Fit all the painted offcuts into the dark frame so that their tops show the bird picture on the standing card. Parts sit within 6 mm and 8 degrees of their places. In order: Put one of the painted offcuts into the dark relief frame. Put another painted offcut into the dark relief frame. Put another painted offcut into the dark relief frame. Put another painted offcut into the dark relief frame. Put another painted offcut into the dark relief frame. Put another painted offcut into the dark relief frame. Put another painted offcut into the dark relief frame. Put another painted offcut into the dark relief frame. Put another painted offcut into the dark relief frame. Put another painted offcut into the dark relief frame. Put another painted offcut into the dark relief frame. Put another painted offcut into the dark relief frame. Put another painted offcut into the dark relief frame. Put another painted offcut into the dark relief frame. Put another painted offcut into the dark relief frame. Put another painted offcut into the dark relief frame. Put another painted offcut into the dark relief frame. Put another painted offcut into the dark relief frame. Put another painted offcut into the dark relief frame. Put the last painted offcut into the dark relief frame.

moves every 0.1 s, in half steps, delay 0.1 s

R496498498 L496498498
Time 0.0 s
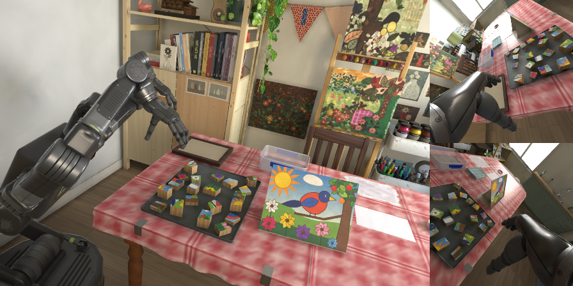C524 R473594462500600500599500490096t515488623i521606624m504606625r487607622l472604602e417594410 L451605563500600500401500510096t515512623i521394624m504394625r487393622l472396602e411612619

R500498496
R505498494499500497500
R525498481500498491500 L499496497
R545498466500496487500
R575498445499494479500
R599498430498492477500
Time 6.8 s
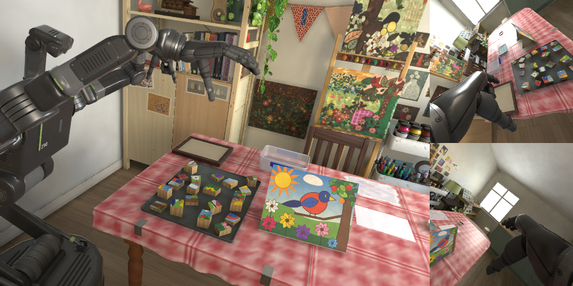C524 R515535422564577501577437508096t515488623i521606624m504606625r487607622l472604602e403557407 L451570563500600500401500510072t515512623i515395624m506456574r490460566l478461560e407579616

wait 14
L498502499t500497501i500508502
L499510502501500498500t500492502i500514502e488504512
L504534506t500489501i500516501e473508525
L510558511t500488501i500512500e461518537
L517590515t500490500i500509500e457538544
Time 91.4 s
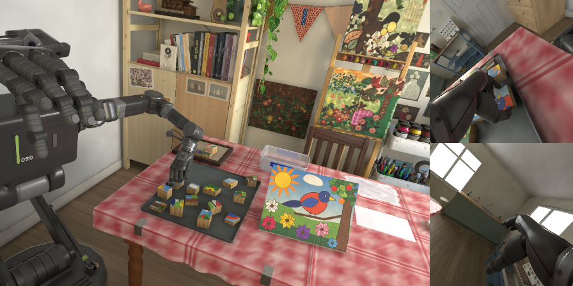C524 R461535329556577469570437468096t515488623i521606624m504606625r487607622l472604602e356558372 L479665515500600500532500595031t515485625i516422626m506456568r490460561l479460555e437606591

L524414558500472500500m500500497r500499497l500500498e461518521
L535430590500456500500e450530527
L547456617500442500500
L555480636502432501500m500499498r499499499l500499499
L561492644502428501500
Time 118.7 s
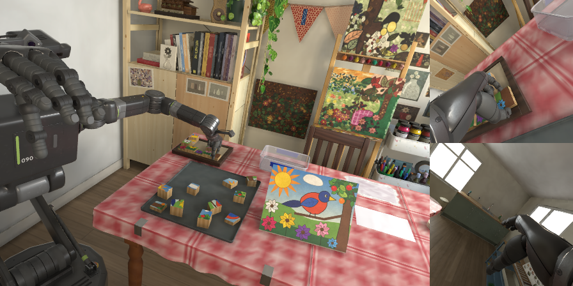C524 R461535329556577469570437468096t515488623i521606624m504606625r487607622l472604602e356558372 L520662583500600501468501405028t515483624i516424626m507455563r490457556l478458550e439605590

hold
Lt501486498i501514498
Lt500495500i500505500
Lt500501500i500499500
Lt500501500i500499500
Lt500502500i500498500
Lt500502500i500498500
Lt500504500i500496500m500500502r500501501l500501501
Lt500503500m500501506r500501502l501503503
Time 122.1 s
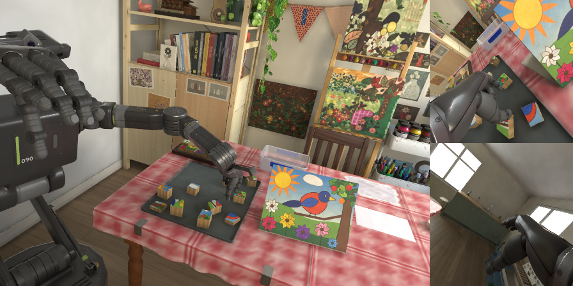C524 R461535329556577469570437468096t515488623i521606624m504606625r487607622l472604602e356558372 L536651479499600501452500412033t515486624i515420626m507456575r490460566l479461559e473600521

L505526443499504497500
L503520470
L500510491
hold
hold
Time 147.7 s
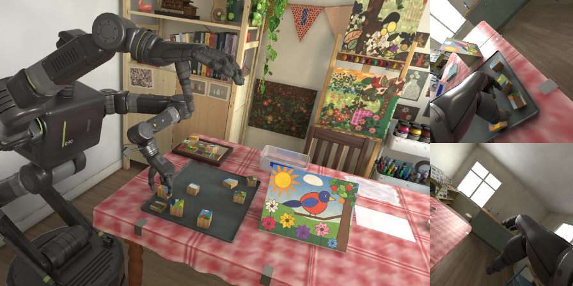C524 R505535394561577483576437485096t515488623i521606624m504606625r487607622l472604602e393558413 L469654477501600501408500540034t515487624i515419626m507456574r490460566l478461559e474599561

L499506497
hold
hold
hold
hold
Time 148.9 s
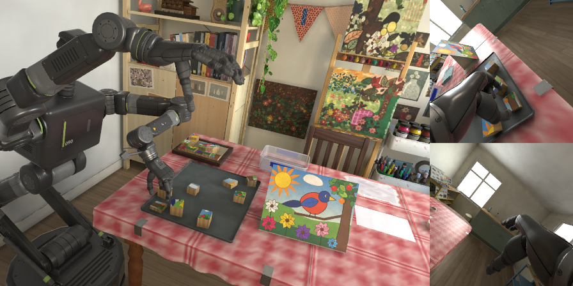C524 R505535394561577483576437485096t515488623i521606624m504606625r487607622l472604602e393558413 L468656476500600500409500542034t515487624i515419626m507456574r490460566l478461559e474600561

L499520502
L499534502
L499540502
L497538501
L497532501t500497500i500503499
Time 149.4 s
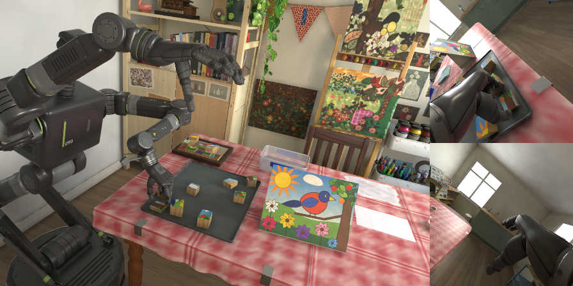C524 R505535394561577483576437485096t515488623i521606624m504606625r487607622l472604602e393558413 L468663476500600500410500543034t515487624i515419626m507456574r490460566l478461559e474604560

L499520502t500495500i500505499
L499514502i500505500e499502497
Lt500496500i500505500e499498497
L499500502t500501500i500504500
Lt500498500i501503500
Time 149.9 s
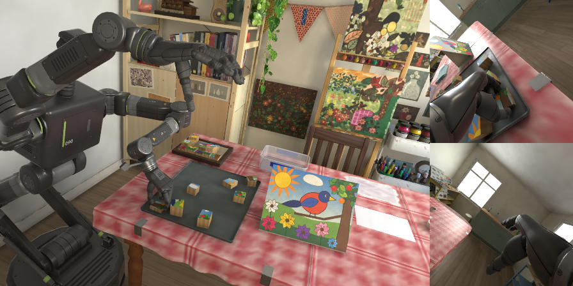C524 R505534395561577483576436485096t515488623i521606624m504606625r487607622l472604602e393558413 L468667475500600500410500543028t515483624i515424625m507456574r490460566l478461559e474606560

Lt500493499i501506499m500500498r500500498l501500498
Lt501490499i501506499m500500497r500500497
Lt501490499i501508499m500500497l501499497
Lm500500497r500500497
L499490502m500500497r500500497l501500498
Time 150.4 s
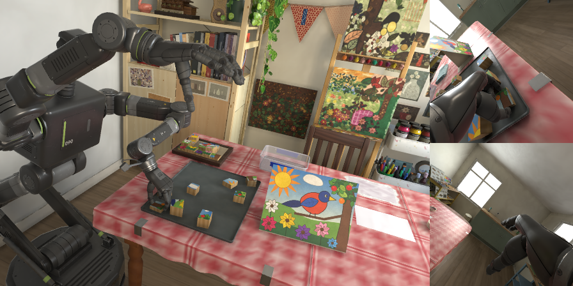C524 R505535394561577483576437485096t515488623i521606624m504606625r487607622l472604602e393558413 L468667476500600500410500543026t515482624i515425625m507456571r490460563l479460557e474606560

L499478502m500500497l500500498
L499452502m500500497r500500497l500500498
L500426504
L506416516500494500500m500500497r500499497l500499498
L514428535500488500500e500458529
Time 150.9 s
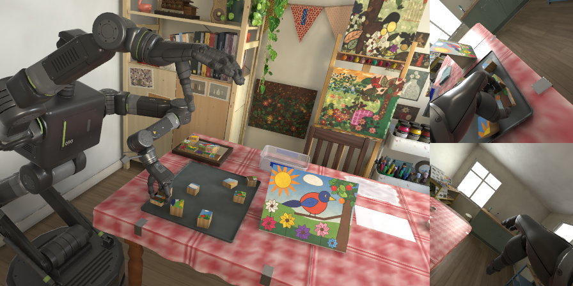C524 R505535394561577483576437485096t515488623i521606624m504606625r487607622l472604602e393558413 L469658476500600500410500543026t515482624i515425625m507456567r490460559l479460554e474603561

L529454565500478500500e500470551
L544478594500468500500m500499498r500499498l500499498e499482577
L557494618500458500500
L562498631500452500500
L565498639500450500500r499498499
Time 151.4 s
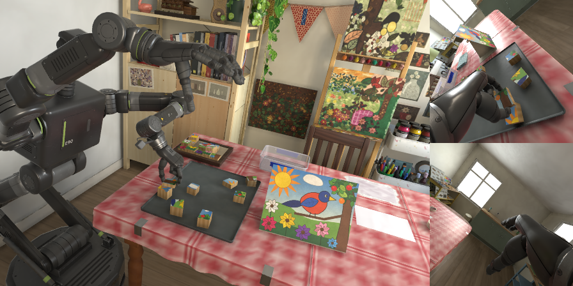C524 R505534395561577483576436485096t515488623i521606624m504606625r487607622l472604602e393558413 L478650495500600500402500521026t515482624i516425625m507455563r490458556l478459551e474597574

L567496640502450501500e477502606
L567498640502450501500e470502601
L566498637503450499500e466502595
L565498639501450498500e461506592
L565498639501448498500e459504582
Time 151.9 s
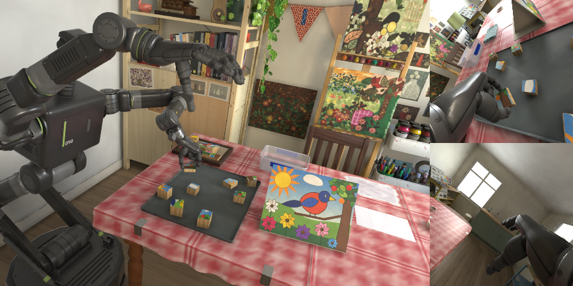C524 R505534395561577483576437485096t515488623i521606624m504606625r487607622l472604602e393558413 L493650527500600500402500480026t515482624i516425625m507455563r490457556l478458551e468598600

L565498639500448500500e458506575
L566498637502450501500e459504563
L566498637502450501500
L566496637501450498500
L565498639501450498500
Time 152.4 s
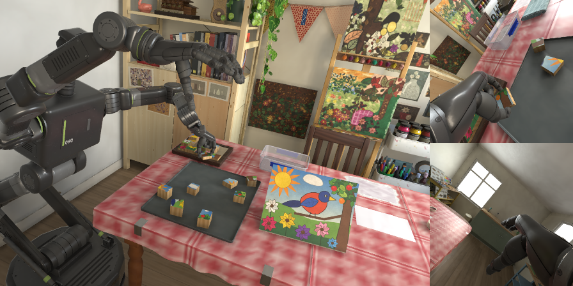C524 R505534395561577483576436485096t515488623i521606624m504606625r487607622l472604602e393557413 L509650560500600500418499442026t515482624i516425625m507455563r490457556l478458551e457599617

L566496637501450498500
L567496635500450500500
L564496632501452498500e494500508
L556500617501456498500e499496502
L545504596503464499500
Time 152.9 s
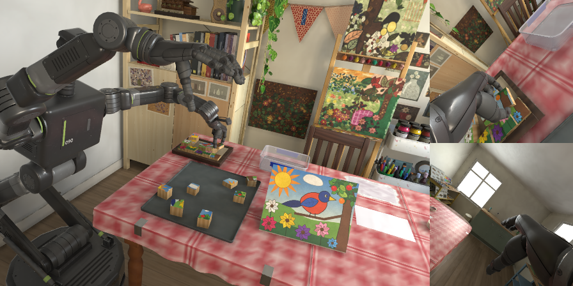C524 R505535395561577483576437485096t515488623i521606624m504606625r487607622l472604602e393557413 L524650592500600499447499415026t515482624i516425625m507455563r490457556l478458551e452601624

L531508565501476498500
L515510538503486499500
L506508516
hold
hold
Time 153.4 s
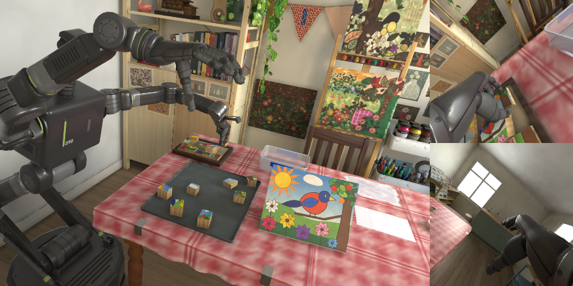C524 R505534395561577483576437485096t515488623i521606624m504606625r487607622l472604602e393558413 L530653604500600500461500408026t515482624i516425625m507455563r490457556l478458551e452601624

hold
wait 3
L495496496
Lt502491499i500508499
hold
hold
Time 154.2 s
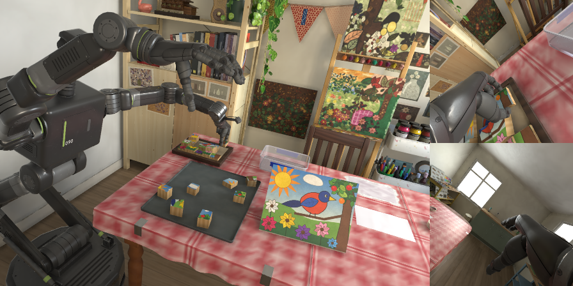C524 R505534395561577483576437485096t515488623i521606624m504606625r487607622l472604602e393558413 L529653604500600500461500408026t516481624i515425625m507455563r490457556l478458551e452601623

hold
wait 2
L497498496501502498500
L495500496501506498500t500492499i501509499
L495508496
L496516498
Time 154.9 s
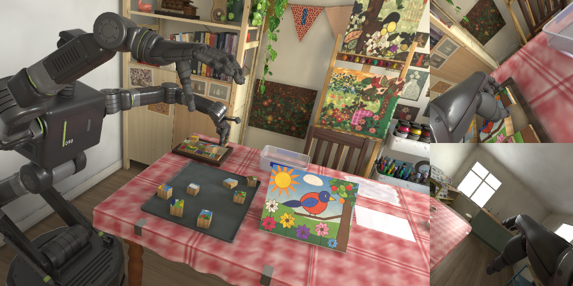C524 R505534395561577483576437485096t515488623i521606624m504606625r487607622l472604602e393558413 L529653603501600501459501409026t517481624i515425625m507455563r490457556l478458551e452601624

L498524499
L498528499
L498528499
L498528499t499492499
L496518500
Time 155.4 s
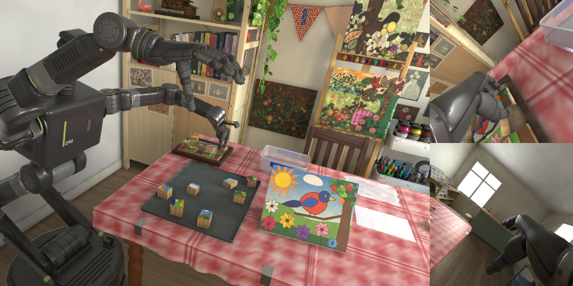C524 R505535395561577483576437485096t515488623i521606624m504606625r487607622l472604602e393558413 L529659603501600501458501409026t517481625i515425625m507455563r490457556l478458551e452603624

L493508501
L493504501
L496506500
L498506499
L498504499
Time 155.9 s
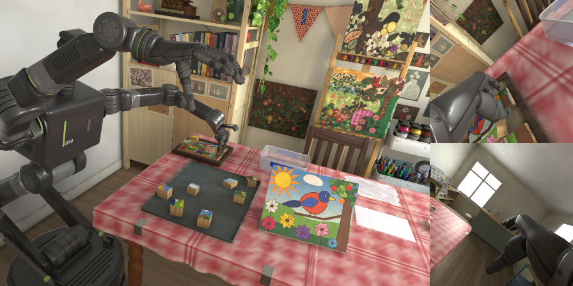C524 R505534395561577483576437485096t515488623i521606624m504606625r487607622l472604602e393558413 L529663603501600501458501409026t516481625i515425625m507455563r490457556l478458551e452604624

L498502499
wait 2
Lt500494499i501507499
Lt500498500i500502500
Lt500501500i500499500
Lt500501500
Lt500502500i500498500
Lt500502500i500498500
Lt500505500i500495500m500500502r500501501l500501501
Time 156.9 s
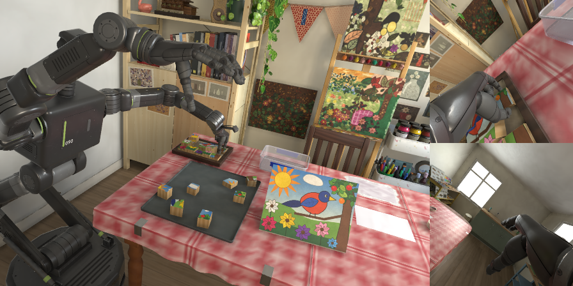C524 R505535395561577483576437485096t515488623i521606624m504606625r487607622l472604602e393558413 L529664603501600501458501409029t515484625i515423626m507455563r490457556l478458551e452605624

Lt500504500i500496500m500501505r500501502
Lm500502507r500502506l501502505
Lm500501507r500501504l501501504
L498494499m500500506r500502507
L498482499l501501503
